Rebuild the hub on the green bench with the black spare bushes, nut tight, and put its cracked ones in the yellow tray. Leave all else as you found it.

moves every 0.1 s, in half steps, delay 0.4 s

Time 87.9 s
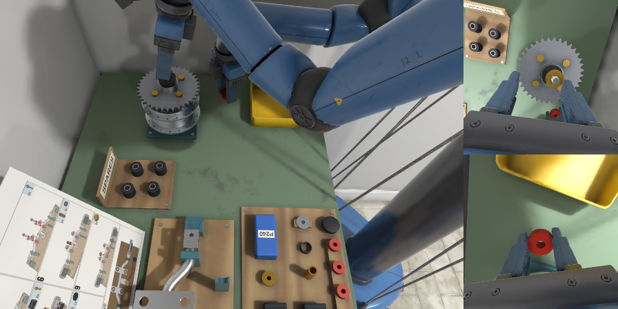C556 R500662407501600500544499410034e579598406 L464618389476597500501501600062e532588337

hold
hold
hold
hold
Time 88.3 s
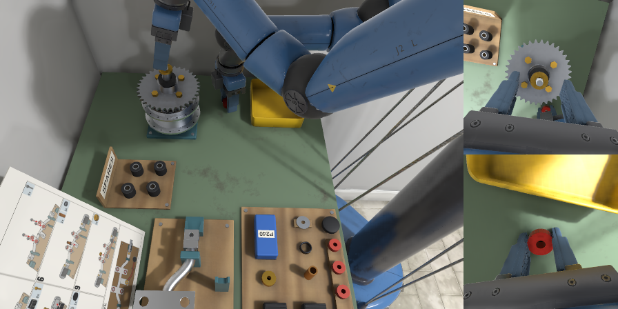C556 R501670407500600500538500407034e580598406 L463618394475597500502500600062e531586340

hold
hold
L501498499
hold
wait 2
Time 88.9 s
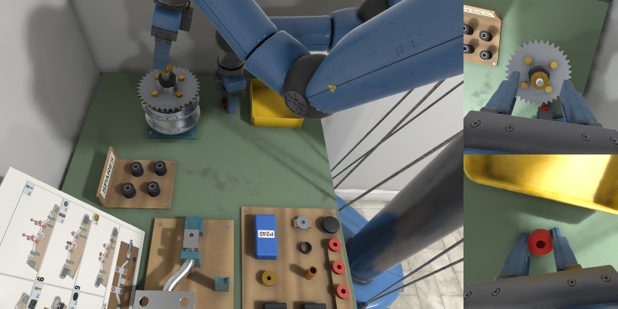C556 R501671407500600500538500407034e580598406 L463618394475597500502500600062e531586340

L501512501500500500497
L501526501
L503544500
L503558500
L501564501
L500560500
L500548500
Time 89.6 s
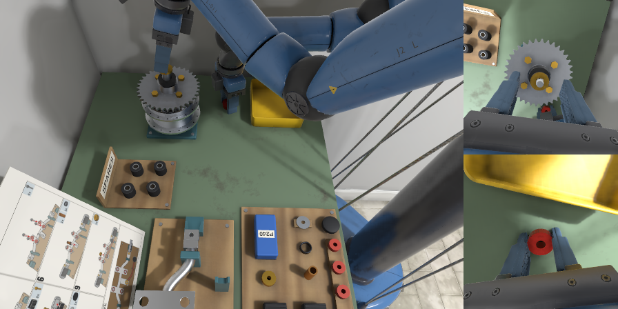C556 R501671407500600500538500407034e580598406 L463620394475597500502500600059e531587339

L501532499
L500514500
hold
L500498500
